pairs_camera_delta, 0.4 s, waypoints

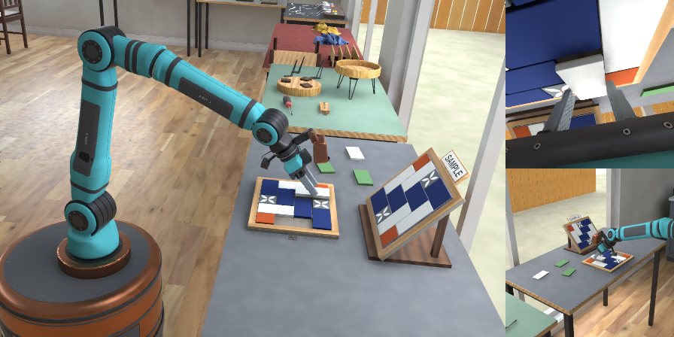R 177 54 1434, 57 76 30, 9 -43 90, 48. Camera 710, 6 -90 -44

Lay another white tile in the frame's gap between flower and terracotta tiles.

position x=-1 y=+10 z=+5 rotation rx=+0.1 ry=-0.2 rz=+0.5 grip=+10
